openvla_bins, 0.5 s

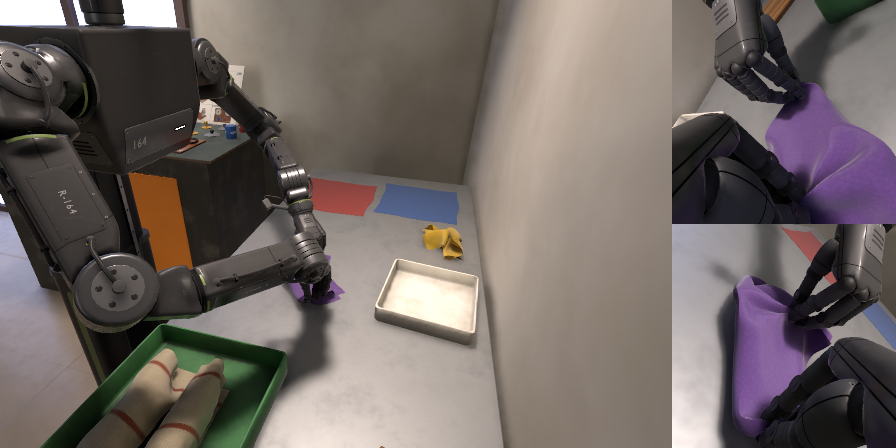R -61 157 841, -2 85 52, 12 -51 85, 0, tips 12 31 106, 19 42 106, 2 39 106, -11 38 102, -24 40 92. L -74 90 946, -1 89 45, -49 -39 78, 0, tips 12 -28 105, 18 -40 105, 5 -41 106, -11 -39 103, -23 -40 92. Base. Camera 1383, 3 -88 -48

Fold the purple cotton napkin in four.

147 148 113 128 115 121 0 128 128 128 128 128 128 128 128 128 128 128 128 128 128 128 135 152 113 128 105 116 0 128 128 128 128 128 128 128 128 128 128 128 128 128 128 128 128 128 128
